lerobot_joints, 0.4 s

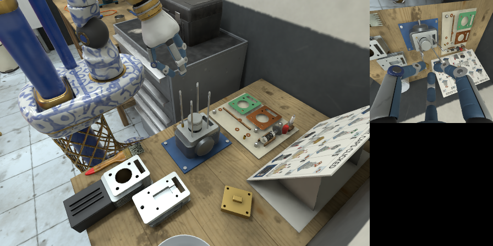R joints 57 3 -28 110 19 53 -57, 169 -421 325, 27 -24 -93, 75 -56 36, 17, tips 0 -22 146, 12 7 145, -12 7 145. Torso joints 577. Base. Camera -74 -826 622, 36 58 -73, 82 -56 -4
{"j1.pos": 56.5, "j2.pos": 3.0, "j3.pos": -27.8, "j4.pos": 110.2, "j5.pos": 19.4, "j6.pos": 52.9, "j7.pos": -57.2, "grip.pos": 12, "thumb_x.pos": 0.0, "thumb_y.pos": -21.7, "thumb_z.pos": 145.9, "index_x.pos": 12.0, "index_y.pos": 7.1, "index_z.pos": 145.3, "middle_x.pos": -12.1, "middle_y.pos": 6.8, "middle_z.pos": 145.2, "t1.pos": 576.8, "forward.pos": 0.0, "left.pos": 0.0, "turn_left.pos": 0.0}

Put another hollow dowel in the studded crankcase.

{"j1.pos": 52.9, "j2.pos": 22.7, "j3.pos": -23.5, "j4.pos": 80.7, "j5.pos": 16.1, "j6.pos": 69.7, "j7.pos": -50.8, "grip.pos": 7, "thumb_x.pos": 0.0, "thumb_y.pos": -16.5, "thumb_z.pos": 145.9, "index_x.pos": 14.8, "index_y.pos": 8.8, "index_z.pos": 146.3, "middle_x.pos": -14.9, "middle_y.pos": 8.4, "middle_z.pos": 146.2, "t1.pos": 576.8, "forward.pos": 0.0, "left.pos": 0.0, "turn_left.pos": 0.0}
